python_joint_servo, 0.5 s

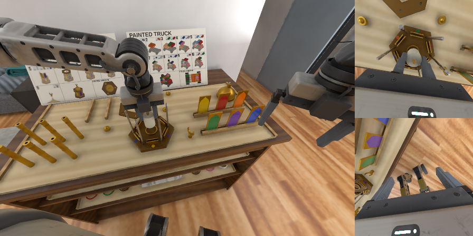R joints 113 55 -96 121 -73 94 -97, 359 -203 194, 0 0 -100, -31 -95 0, 110. L joints 109 47 -109 120 -91 80 -83, 405 180 116, 16 7 -98, 42 -91 0, 37. Torso joints 354. Base. Head 12 46. Camera 119 17 428, 68 14 -72, 21 -98 0
right.servo_j([1.964, 0.968, -1.682, 2.112, -1.273, 1.636, -1.685])
right.gripper.move(0.110)
left.servo_j([1.897, 0.816, -1.901, 2.095, -1.596, 1.401, -1.450])
left.gripper.move(0.037)
torso.move(0.354)
base.move(0.000, 0.000, 0.000)
head.move(0.209, 0.801)

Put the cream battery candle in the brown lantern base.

left.servo_j([1.847, 0.813, -1.927, 2.098, -1.661, 1.362, -1.430])
left.gripper.move(0.033)
head.move(0.211, 0.800)
